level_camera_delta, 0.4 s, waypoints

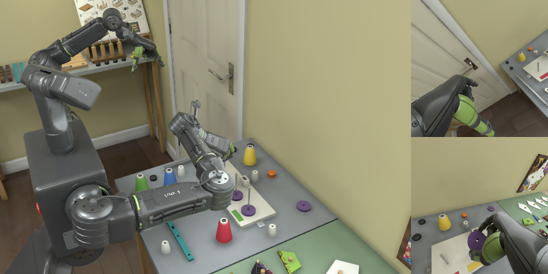R 34 825 1139, 14 89 42, 95 -1 -31, 29, tips 16 16 124, 15 75 125, 6 45 63, -10 42 56, -22 41 51. L -238 609 1424, 0 100 0, -90 0 -44, 72, tips 15 12 123, 15 -106 124, 6 -44 74, -10 -40 66, -21 -39 60. Base. Camera 978, -2 55 84, 100 3 0

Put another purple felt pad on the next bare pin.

R509506505500501500486t500512498i501488498m500500500r500500500l501499501 L500500500500500500499t500500500i500500500m500500501r500500500l501501500 B500500500
